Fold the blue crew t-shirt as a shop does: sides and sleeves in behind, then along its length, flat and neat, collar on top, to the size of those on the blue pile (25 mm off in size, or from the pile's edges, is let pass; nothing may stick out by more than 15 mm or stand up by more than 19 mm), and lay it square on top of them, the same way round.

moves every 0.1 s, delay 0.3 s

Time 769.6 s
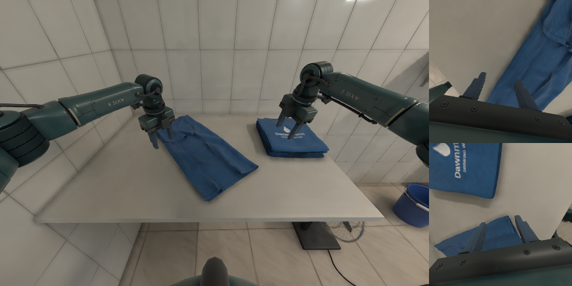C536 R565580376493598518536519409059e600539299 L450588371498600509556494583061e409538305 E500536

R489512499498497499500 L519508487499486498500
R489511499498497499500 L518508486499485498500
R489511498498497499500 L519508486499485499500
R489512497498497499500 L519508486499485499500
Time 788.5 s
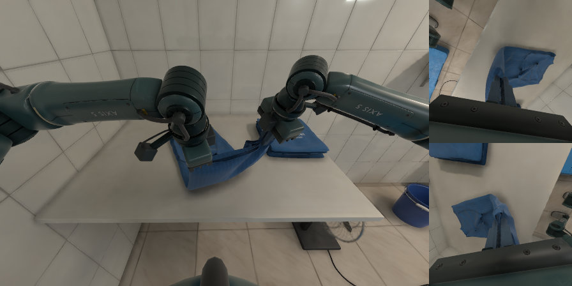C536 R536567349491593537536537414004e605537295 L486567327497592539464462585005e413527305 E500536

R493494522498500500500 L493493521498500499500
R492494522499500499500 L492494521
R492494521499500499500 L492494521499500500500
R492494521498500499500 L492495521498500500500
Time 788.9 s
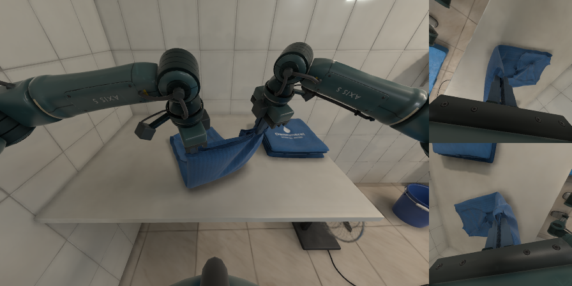C536 R533564358491594534537534414004e597534300 L483564336498593536463466586005e411526304 E500536

R492495521498500499500 L492495521498500499500
R491495520498500500500 L492495520498500499500
R491496519498500500500 L491496520497500499500
R492496519498500499500 L492497519
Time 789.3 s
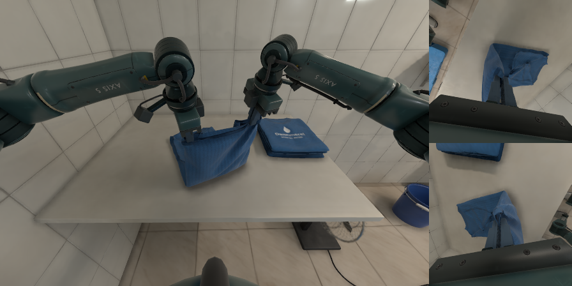C536 R529562368493595530538531413004e588532305 L479562345498594533462468587005e411527304 E500536

R492497518498500499500 L492497518498500500500
R493497516498500499500 L493497516498500500500
R493498515498500499500 L493498514498499499500
R494498513 L493498513498499499500
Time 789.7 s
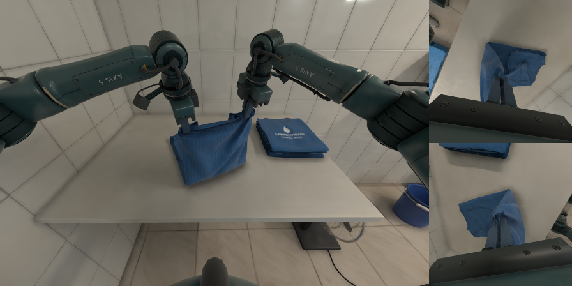C536 R526560376493596527538527412004e577530308 L475560354499595530462472588005e411527304 E500536

R495499511499500499500 L494499511
R497499507 L497499506
hold
hold
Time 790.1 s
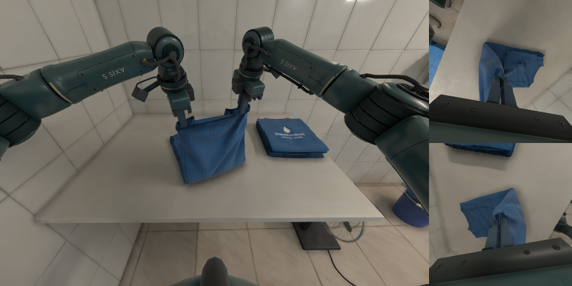C536 R523559382494597524539524411004e568528310 L472559360500596527461475589005e412527305 E500536

hold
L500500500499500500500
hold
hold
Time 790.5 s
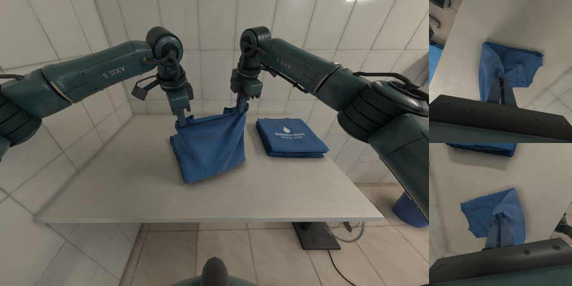C536 R523559382494597524539524411004e567528310 L472559360500596527461475589005e412527305 E500536

hold
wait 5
R501500499 L501500499 B501500500
R502500498 B502500501
R502500497 L502500498500501500500 B503501502
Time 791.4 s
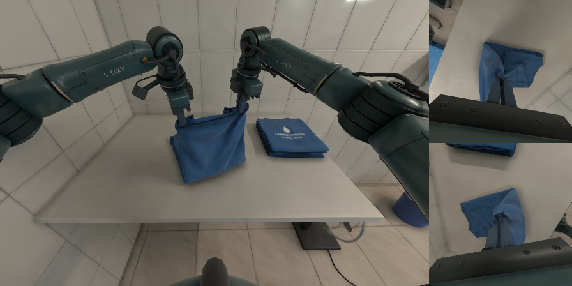C536 R523559382494597524539524411004e567528310 L472559360500596526461476589005e413527305 E500536

R502500496 L503500496 B504501502
R503500494499501500500 L503500495 B505501502
R505500493 L504500495 B506500503
R506500492 L504500494500501500500 B507501504
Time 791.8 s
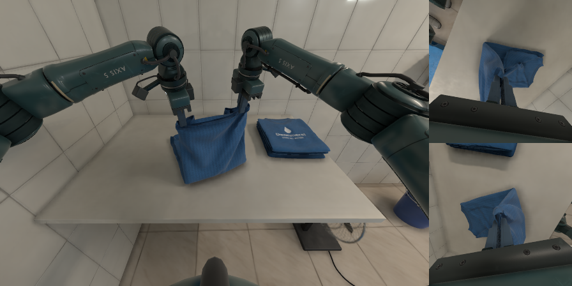C536 R524559381494597524539524411004e569528310 L473559359500596527462476589005e413527305 E500536

R506500491500501500500 L505500492 B508501504
R506500490 L505500492500501500500 B509501505
R507500489500501500500 L506500491 B510501505
R508500488 L507500490499501500500 B510502506
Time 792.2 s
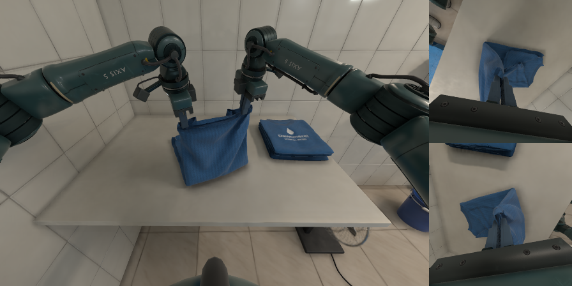C536 R526559378495597524538524411004e574529309 L475559356500596527463475589005e413527305 E500536

R508500487499502500500 L507499489499502500500 B511502506
R508500486 L508499488 B512502506
R509500486500501500500 L509500488500501500500 B513502507
R510500485500501500500 L509500487500502500500 B514502508
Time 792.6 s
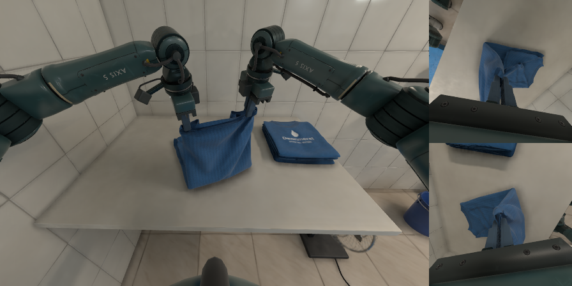C536 R529559372495597524536524410004e580529308 L478559352501597526464476590005e413527305 E500536

R509500483500502500500 L508499486e500496499 B515502508
R510500483 L508500486500502499500e501495499 B515502507
R511500483499502500500 L509500485 B515502508
R510500482 L509500485500501500500 B515502508
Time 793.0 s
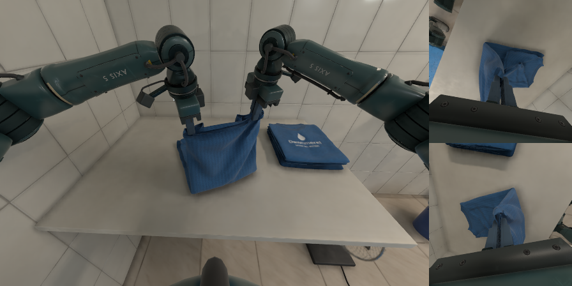C536 R533559365496597524534524409004e588530305 L482559346501596526466476591005e414526305 E500536

R510500481500502500500 L509500484500502500500 B516503509
R511500481500502500500 L509500484499502500500 B517503509
R510500481 L509500484499502500500 B517502509
R510500481499502500500 L510500484500502500500 B517502509
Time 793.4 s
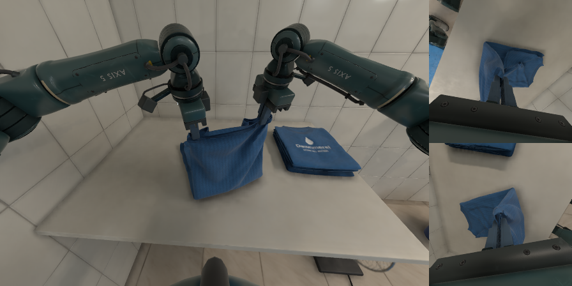C536 R538559357496597524531524408004e595531301 L486559339502596527469475592005e414524305 E500536

R511500481 L510500483500502500500 B516503509
R510500481500502500500 L509500484 B516503509
R510500480 L508500484500502500500 B517502508
R511500480499502500500 L509499484500502500500 B517502508
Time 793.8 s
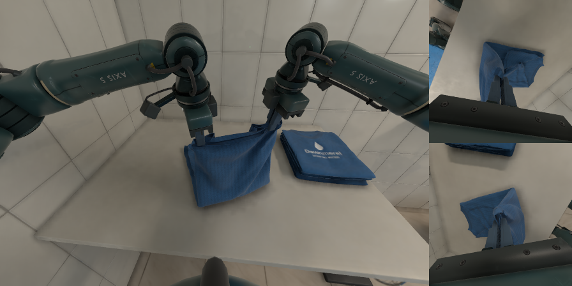C536 R542559349497597524529524407004e602532297 L490559332503596526471476593005e416524305 E500536

R510500481499502500500 L509500484499502500500 B516502509
R508499481500502500500 L508500483 B516503509
R508499481 L507500484500502500500 B516503508
R509500483500501500500 L508500485 B515502508
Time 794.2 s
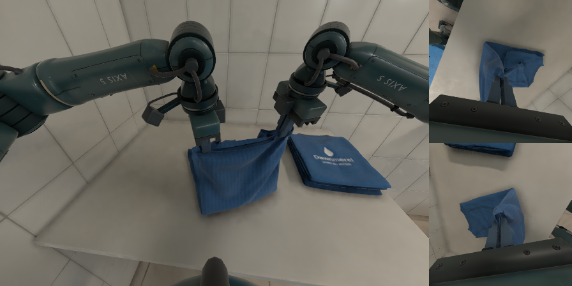C536 R547559340497597524526524407004e608533292 L494559325504597526474476593005e419523306 E500536

R509500483499502500500e511497488 L508500485500502500500 B514502508
R508500483 L507499486 B514502507
R507500484500501500500 L506500487500501500500 B513502507
R507501485500501500500 L506500487500501500500 B513502507
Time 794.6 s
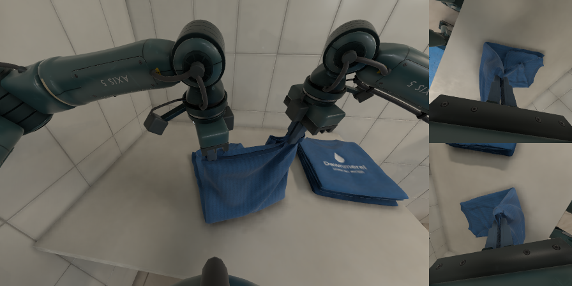C536 R550559332498597524524524406004e613533287 L497559318504596526476476594005e421521306 E500536

R507500485500502500500 L506500487500502500500 B512502507
R505499486 L505500489 B511501506
R505500488499501500500 L504500490499501500500 B510501505
R505500489499501500500 L504499490 B510501505
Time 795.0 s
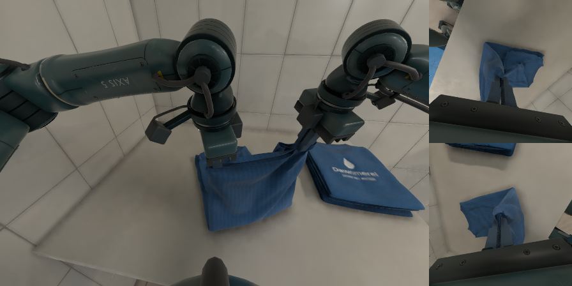C536 R553559326498597525522525406004e617533282 L500559313505596526478475594005e424520307 E500536

R505500490 L504500491500501500500 B509501505
R504500491500501500500 L503500492 B507501504
R503500492 L503500493500501500500 B506501503
R502499493 L503500494 B505501503
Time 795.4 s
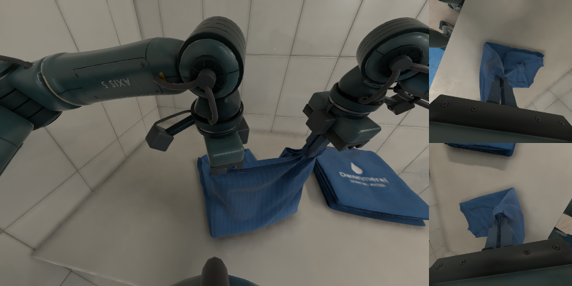C536 R556559320498597524521524405004e620533279 L502559308505596526479476595005e426520307 E500536

R502500495 L502500496 B504501502
R502500496 L501500497 B503501502
R501500497500501500500 B503500501
L500500499
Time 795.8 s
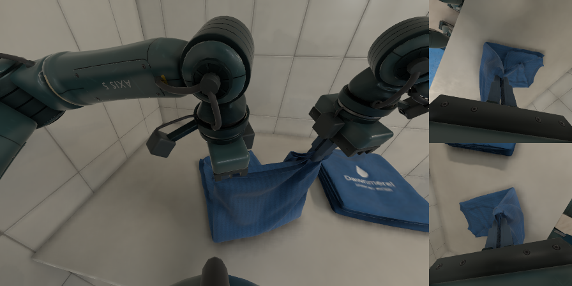C536 R557559318499597524520524405004e621533277 L503559306505596526480476595005e428519307 E500536

R501500500
hold
hold
hold
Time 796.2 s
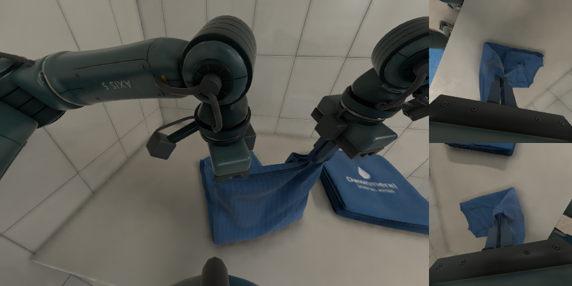C536 R557559317499597524519524405004e621533276 L503559305505596526480476595005e428519307 E500536

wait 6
R499500506499500500500 L499500505499500500500
R497500512497500499500 L497501511497500499500
R496501515496500499500 L496502516496500499500
R496502517497500499500 L496502517496500499500
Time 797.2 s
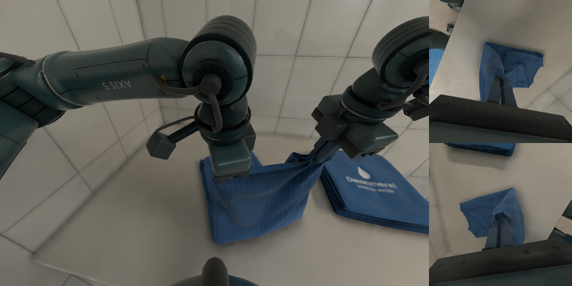C536 R557559317499597524519524405004e621533277 L503559306505596526480476595005e428519307 E500536

R496503518496500499500e490494512 L496502518496500499500
R496504519496500499500e490492511 L496503519496500499500
R495504521496500499500e489494512 L496504520496500499500
R495505521495500499500e487496514 L496505521495500499500
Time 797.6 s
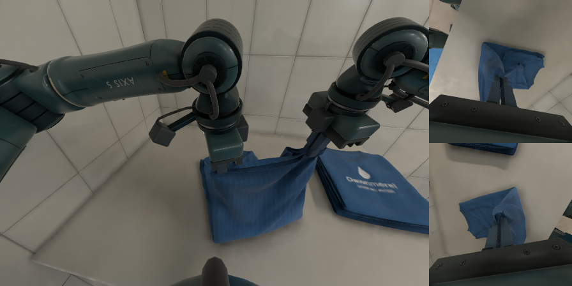C536 R555560324500598519520518404004e617532283 L501560312507598520480482596005e424523308 E500536

R495505521495500499500e486495514 L495506522495500499500
R495506522495500499500e485491513 L495507522495500499500
R496508522494500498500 L495509521494500499500
R496510522494500498500 L495511521494500499500
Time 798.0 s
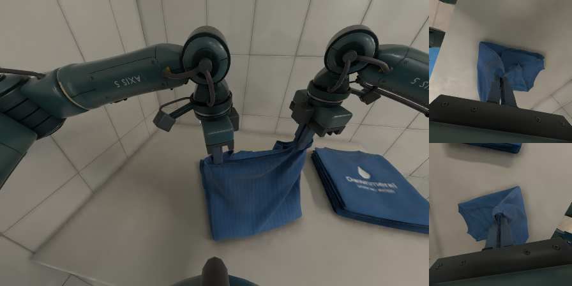C536 R553562333501599511520510403004e611530289 L499562321508599513479489597005e422526308 E500536

R495514521494500499500 L495513522494500499500
R495516521494500499500 L496516521493500498500
R496518521494500498500 L496518520493500498500
R496518520494500498500 L496518520494500499500
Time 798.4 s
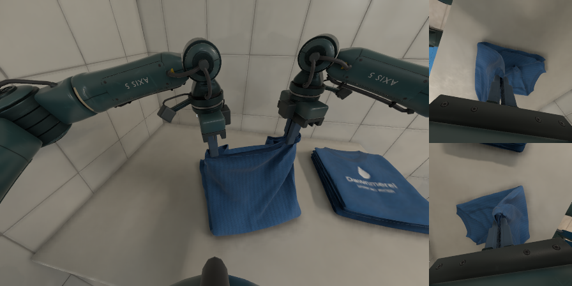C536 R551565343503600502520501402004e603529295 L497566331510599504479498598005e422531309 E500536

R496518519495500499500 L496518519496500499500
R496518518497500500500 L496518518497500499500
R496518518498500500500 L496518517497500500500
R496517517498500499500 L496518517498500500500
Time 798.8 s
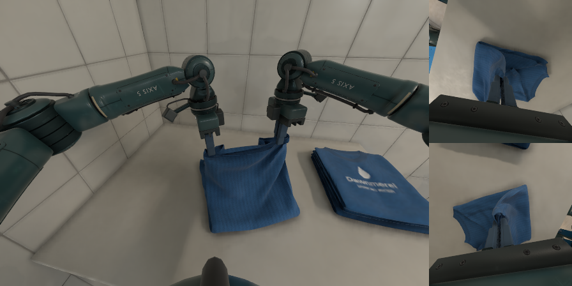C536 R549573352505600492520491402004e594532302 L495573340512599494479509597005e424536310 E500536

R496517516498499499500 L496517516498500500500
R497517515498499500500 L496517515
R497516514 L497516514499500500500
R497515513499500500500 L498516513499500500500
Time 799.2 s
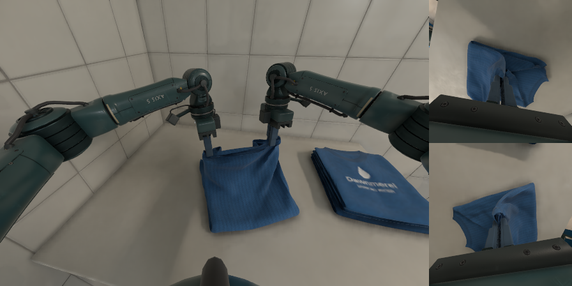C536 R548581359506599488520487403004e586535306 L493581348513599489479513597005e427540311 E500536

R498514512 L498514511499500501500
R498514510 L498513510
R498512509500500501500 L498512509
R499510507 L498511507
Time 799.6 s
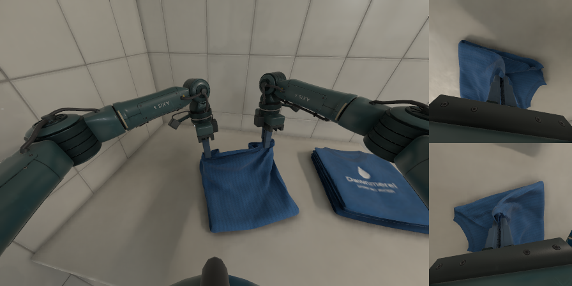C536 R546588365506599485521485403004e579538309 L492588354513598487480515597005e430543311 E500536

R499506504 L499506504
hold
R500500500
L500500499499500500500
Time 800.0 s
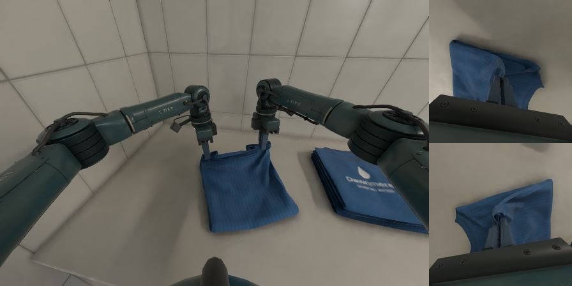C536 R546593369505599485521485403004e576540310 L491593357512598487479515597005e432545312 E500536

L500500500
hold
hold
hold
hold
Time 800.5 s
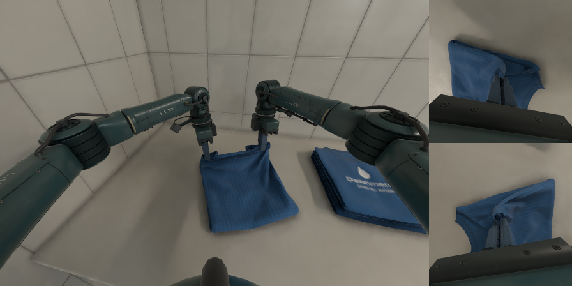C536 R546593369505599486521485403004e576540310 L491593357512598486479516597005e432545312 E500536

R500500500499500500500
hold
R500496499 L500496499
R500491498 L500492498
R501487497 L500488497
